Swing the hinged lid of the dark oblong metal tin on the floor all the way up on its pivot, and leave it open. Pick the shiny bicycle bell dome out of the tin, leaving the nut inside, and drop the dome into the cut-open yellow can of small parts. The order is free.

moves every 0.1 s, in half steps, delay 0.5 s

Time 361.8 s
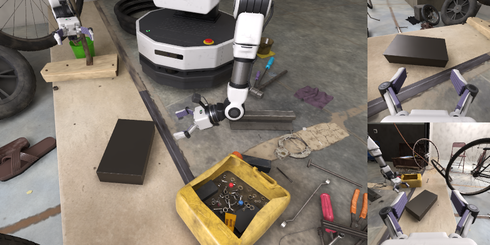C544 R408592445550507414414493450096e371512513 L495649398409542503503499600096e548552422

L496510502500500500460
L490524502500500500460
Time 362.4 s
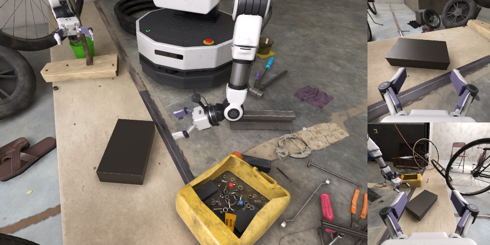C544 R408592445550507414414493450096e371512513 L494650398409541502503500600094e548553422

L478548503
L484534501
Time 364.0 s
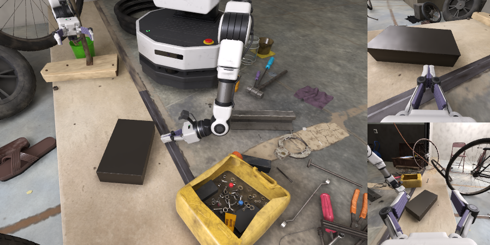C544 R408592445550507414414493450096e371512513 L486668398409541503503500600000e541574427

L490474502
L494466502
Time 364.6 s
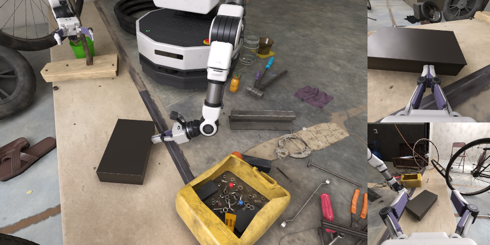C544 R408592445550507414414493450096e371512513 L476670400409541502503500600000e535574429

L456420504500502490500
L442418505501502484500
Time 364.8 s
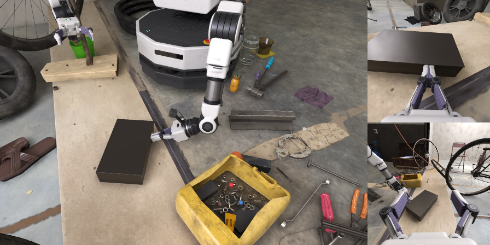C544 R408592445550507414414493450096e371512513 L476666400409541502502500600000e534570428

L426422507501502480500
L418432508499500478500
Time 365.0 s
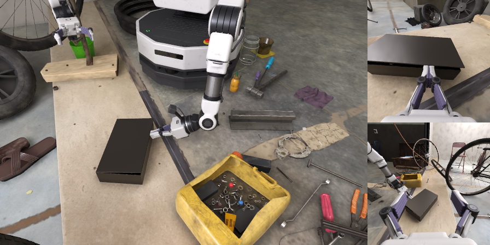C544 R408592445550507414414493450096e371512513 L475661400409541502502500600000e533563427

L408444508499500478500
L406454508499500478500
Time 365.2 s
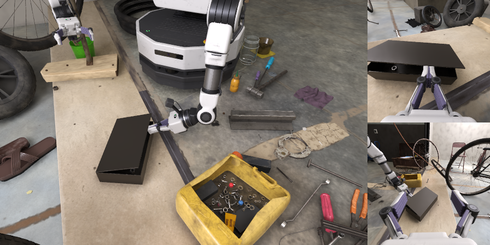C544 R408592445550507414414493450096e371512513 L473655400409542501502500600000e531559427

L410470508499500480500
L420482508499500484500
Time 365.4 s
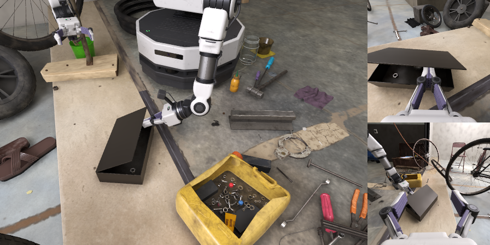C544 R408592445550507414414493450096e371512513 L467647401412547502502500600000e526548427

L434490507501500488500
L452494504500500492500
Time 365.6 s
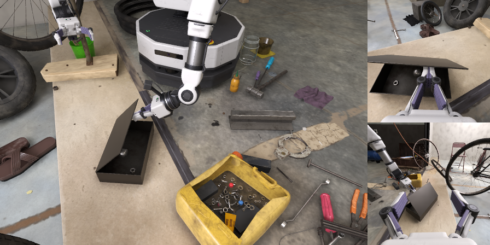C544 R408592445550507414414493450096e371512513 L456639402417556502502500600000e515537433

L474496503
L492498502
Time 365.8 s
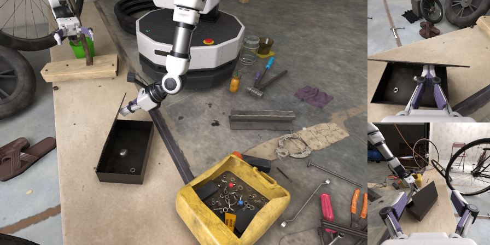C544 R408592445550507414414493450096e371512513 L447635402422562502502500600000e508534438

hold
hold
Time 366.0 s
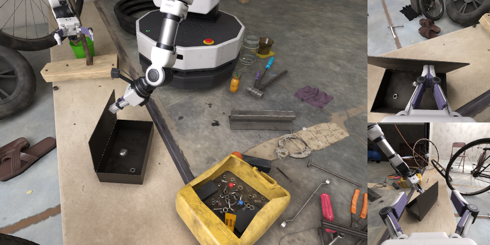C544 R408592445550507414414493450096e371512513 L439634403425566502502500600000e504534442

hold
L506502498492508498540
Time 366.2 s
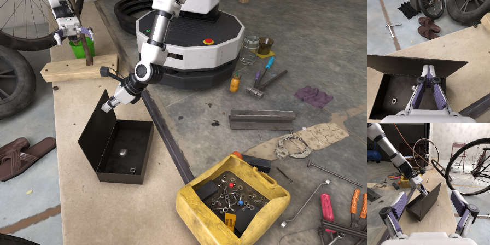C544 R408592445550507414414493450096e371512513 L434633403427568502503500600000e502535443

L512508495484518493540
L520514491474530491540
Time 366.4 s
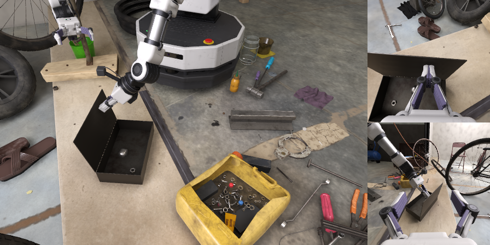C544 R408592445550507414414493450096e371512513 L434633403427568502502500600000e502535443

L527520489467538486532
L527524487461544484500
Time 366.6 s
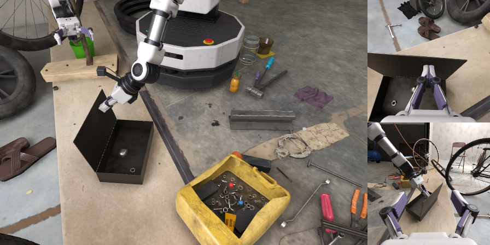C544 R408592445550507414414493450096e371512513 L434633403427568502502500600000e502535443

L523526487459548482500
L521528485459550482500
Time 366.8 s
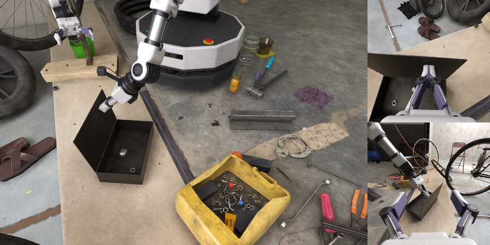C544 R408592445550507414414493450096e371512513 L434634403428569502506503600004e502535443

L519528487459550482500
L517528487461550482500
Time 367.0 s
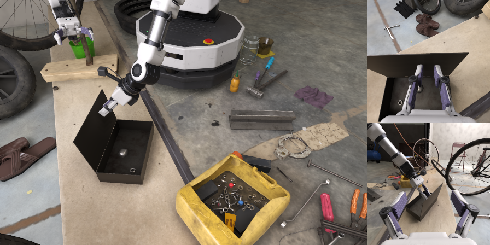C544 R408592445550507414414493450096e371512513 L437636402431572504518512598046e503536442

L513526487461548482500
L513528487461550482500
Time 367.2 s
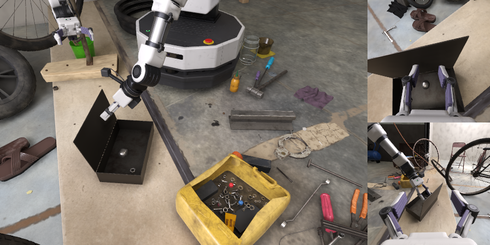C544 R408592445550507414414493450096e371512513 L439638401434575504530521593045e504537441

L511530486461550482500
L509530486461550480500
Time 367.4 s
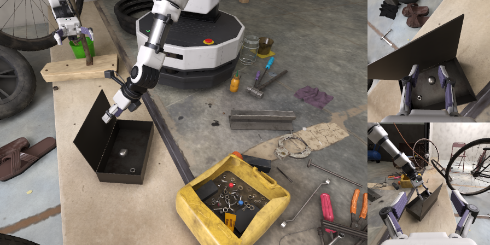C544 R408592445550507414414493450096e371512513 L441641399440580504547531582046e504539441

L507530486463550480500
L507528486465552480500
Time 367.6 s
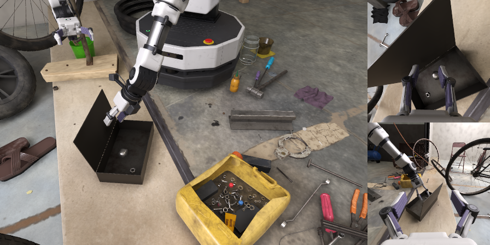C544 R408592445550507414414493450096e371512513 L443645397447585502566540563045e503542441

L509530486465552480500
L507530486465552480500
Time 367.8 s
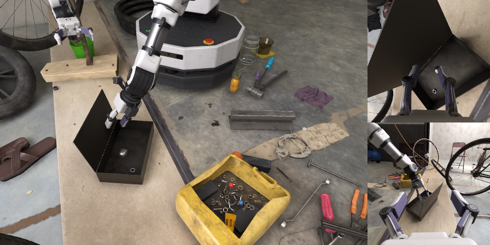C544 R408592445550507414414493450096e371512513 L444648396453588499579543545046e503545441

L507530486465552480500
L505530486467550480500
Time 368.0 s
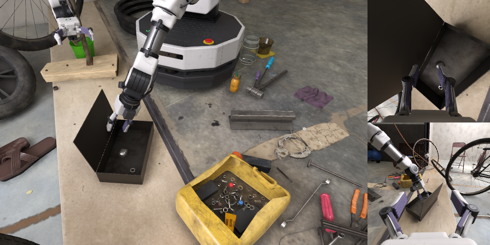C544 R408592445550507414414493450096e371512513 L444650395457590496586542529046e502546442

L505528486469548481500
L504522492475538485500
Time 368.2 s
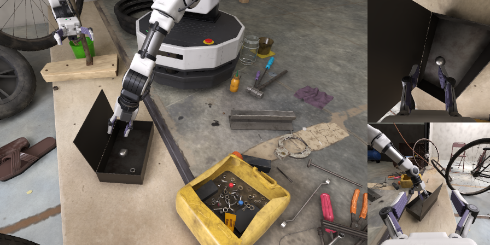C544 R408592445550507414414493450096e371512513 L445653393462592492592538508046e502549442

L502514494482526489500
L500506496490514494500
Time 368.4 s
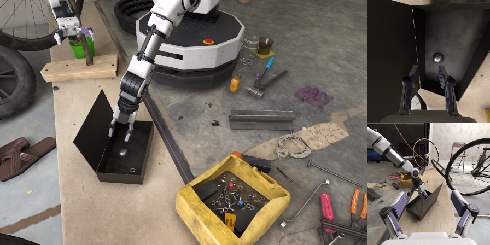C544 R408592445550507414414493450096e371512513 L446658391468594487594529481046e501554443

hold
hold
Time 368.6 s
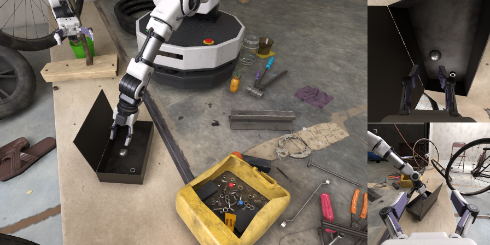C544 R408592445550507414414493450096e371512513 L446661390471594481590520461045e501558444

L502498502
hold
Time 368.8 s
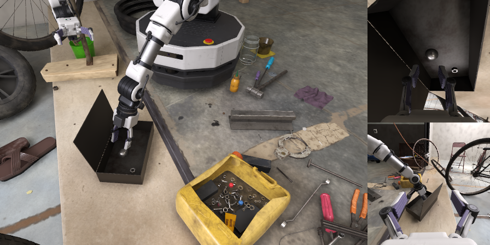C544 R408592445550507414414493450096e371512513 L446663389473594477585512449046e500560445

hold
L498510500496500500500
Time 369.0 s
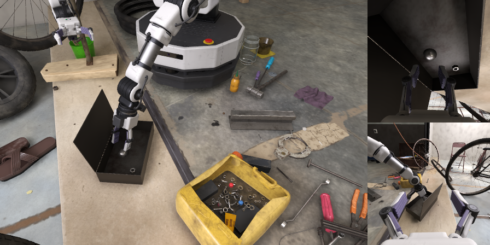C544 R408592445550507414414493450096e371512513 L446664388474594476583509445046e500561445

L494524498490500500500
L492542496486500499500
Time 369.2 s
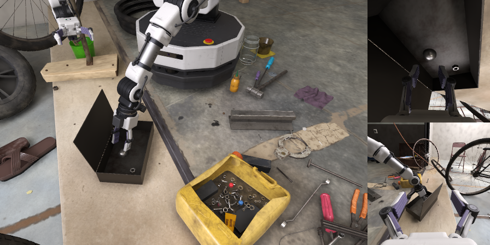C544 R408592445550507414414493450096e371512513 L446664388475594476583508445046e500561445

L490546494484498499500
L490542494486498499500
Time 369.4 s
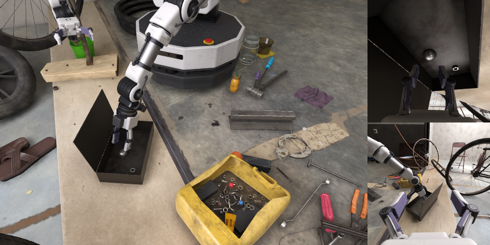C544 R408592445550507414414493450096e371512513 L446664389475594476583508445046e500561445

L492530496488500499500
L498516498
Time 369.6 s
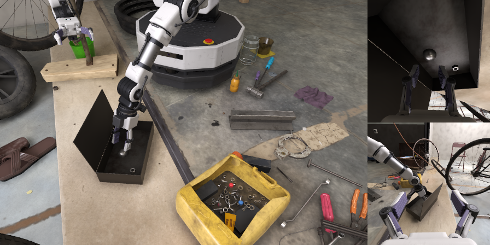C544 R408592445550507414414493450096e371512513 L446664388475593475583508445046e500561445

hold
hold
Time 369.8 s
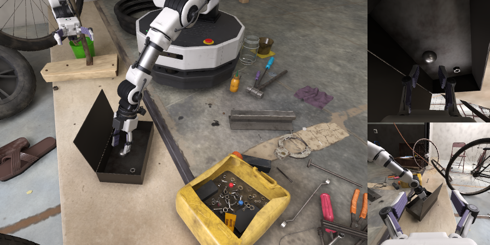C544 R408592445550507414414493450096e371512513 L445670388475592470583504444045e501571448

L502504500500500500490
L502504502502500500490
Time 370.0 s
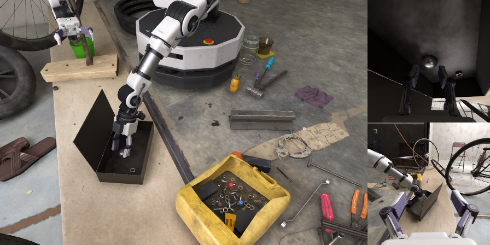C544 R408592445550507414414493450096e371512513 L444674387476591466583501445046e502578450

L509506514506500496490
L517506529510500494496
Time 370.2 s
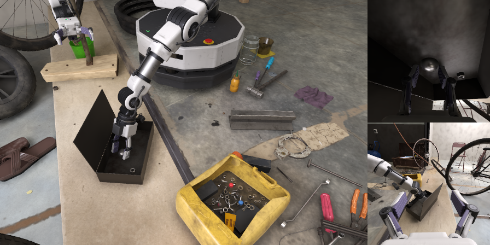C544 R408591445550507414414493450096e371512513 L444675387476590464583500444045e502579450

L522508537512500491500
L522508535514500491500
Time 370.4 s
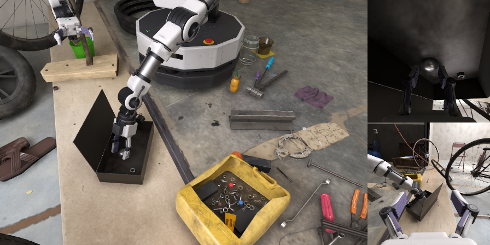C544 R408592445550507414414493450096e371512513 L444675387476590464583500444046e502579450

L515508527
hold
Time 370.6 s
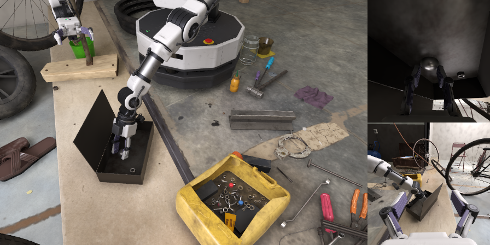C544 R408592445550507414414493450096e371512513 L444675387476591465583500444036e502579451

hold
hold
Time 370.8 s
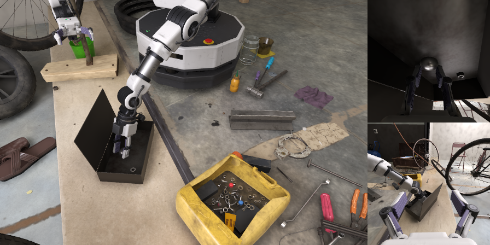C544 R408591445550507414414493450096e371512513 L445675388478592467583500444033e501577450

L504502506502500498514
L502496504504498500500
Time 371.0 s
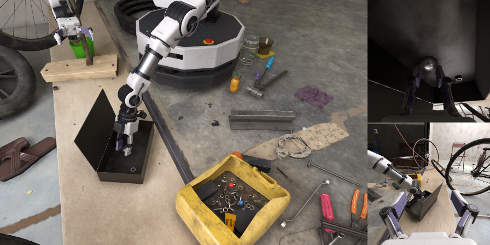C544 R408592445550507414414493450096e371512513 L447675392481594472583500444033e500572449

L504494506506492502500
L504492504510486504500
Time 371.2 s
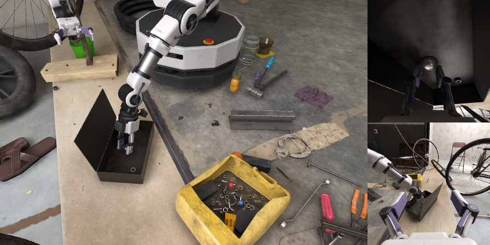C544 R408592445550507414414493450096e371512513 L447675392481594472583500444033e500572449

L508494508514478505500
L508496510518474505500
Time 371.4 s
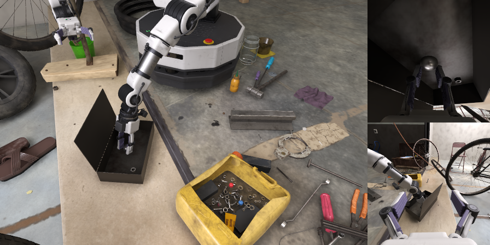C544 R408592445550507414414493450096e371512513 L447675393482594472583500444035e500572449

L510496510518472505500
L508498508516476505500
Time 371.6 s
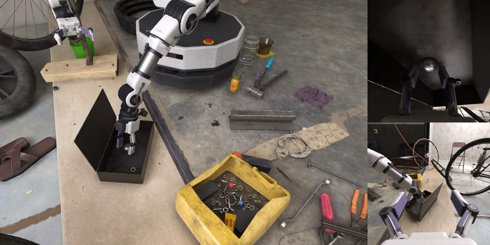C544 R408592445550507414414493450096e371512513 L448675393482595474584501446047e500571449

L506506506510486504500
L504512504504494502500
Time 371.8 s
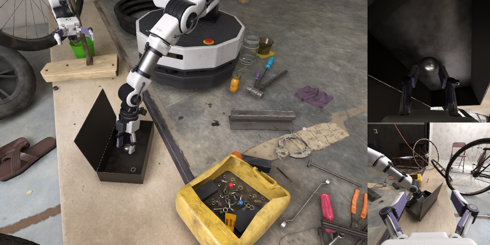C544 R408592445550507414414493450096e371512513 L448675394482595476587504450047e500571448

L502510502
L502510502
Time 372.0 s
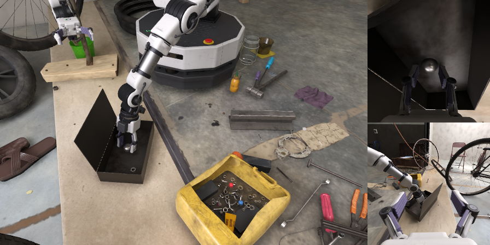C544 R408592445550507414414493450096e371512513 L449674395483597481592509462047e501571448

hold
hold
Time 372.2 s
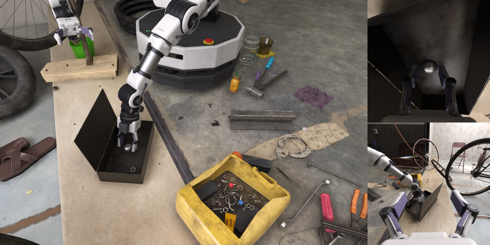C544 R408592445550507414414493450096e371512513 L449674395483597483594511467047e501571448

hold
L500504506500500502478
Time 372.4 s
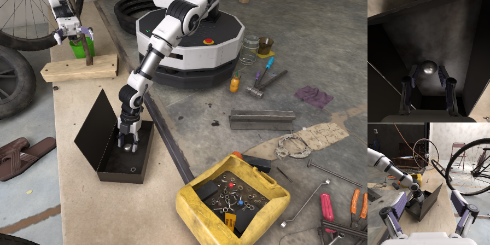C544 R408591445550507414414493450096e371512513 L450675395483597484594512469047e502572448

L502500506
L502500506
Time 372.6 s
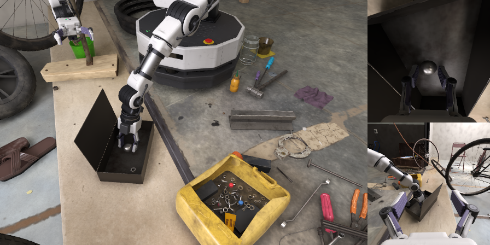C544 R408591445550507414414493450096e371512513 L450675395483597484594511469047e502573448

L500502506502500504500
L498504508508502508500
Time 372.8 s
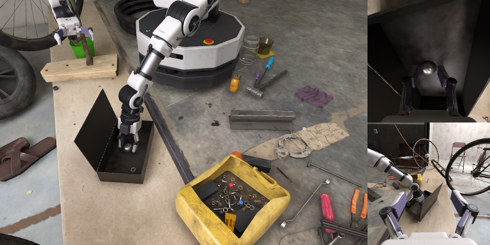C544 R408592445550507414414493450096e371512513 L450675395483597484594511469047e502573448

L496502510513502513500
L493502514519504521493
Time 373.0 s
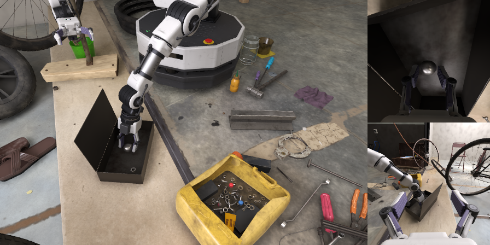C544 R408592445550507414414493450096e371512513 L450675395483597483594511469033e501571447

L489500518525504529504
L489500522528500533500
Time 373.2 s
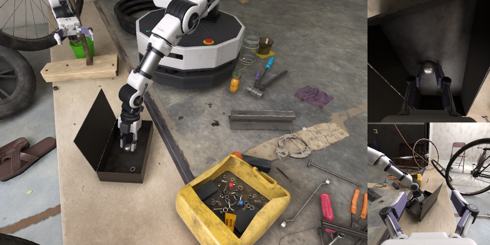C544 R408592445550507414414493450096e371512513 L450675395483597484594512469031e501570447

L489500522530496537500
L489500524528494537500
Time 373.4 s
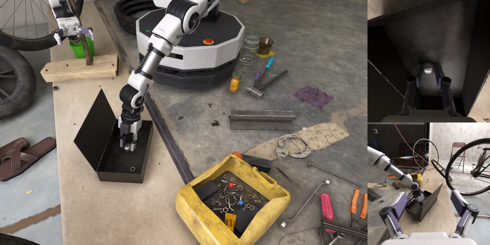C544 R408591445550507414414493450096e371512513 L450674396480597486594515469031e502570447

L489500524524492539500
L489500526518490541500
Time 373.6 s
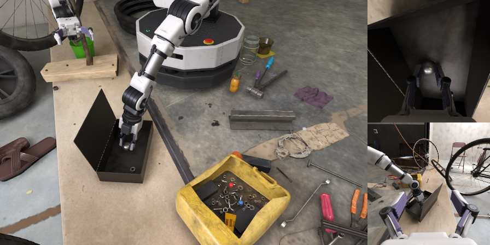C544 R408591445550507414414493450096e371512513 L448674397470595495591527470031e504571445

L489500526512486543500
L489500520508484542504
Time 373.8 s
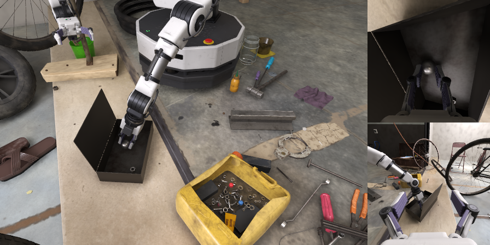C544 R408592445550507414414493450096e371512513 L447674399462593502589537473031e506571444

L489500514506484538500
L486502509505486530507
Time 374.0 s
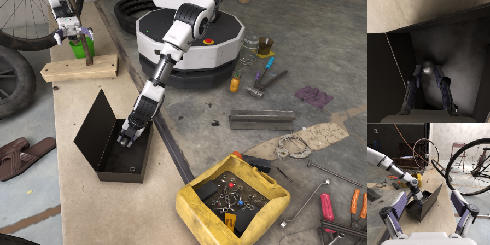C544 R408592445550507414414493450096e371512513 L446673401451587509584550479030e508573442

L484502507501490518500
L488502505500494510500
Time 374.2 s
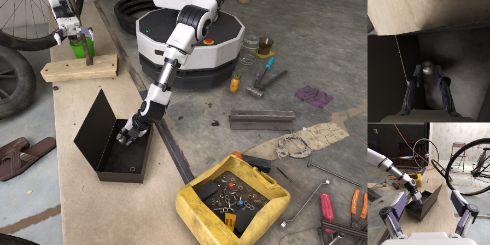C544 R408592445550507414414493450096e371512513 L445673403438578511577563486030e511574441

L494502504500498504500
hold
